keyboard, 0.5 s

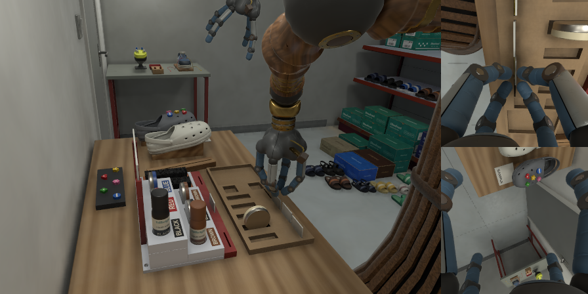R 34 117 1250, -37 91 16, -68 -39 62, 195, tips 0 -110 179, 109 0 179, 0 109 179, -109 0 179. L 174 459 770, 3 100 1, -48 2 -88, 18, tips 0 19 179, 19 0 179, 0 -19 179, -19 0 179. Camera 531, 1 40 91, 100 -3 0

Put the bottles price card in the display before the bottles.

L> a2 f12 i1 l2
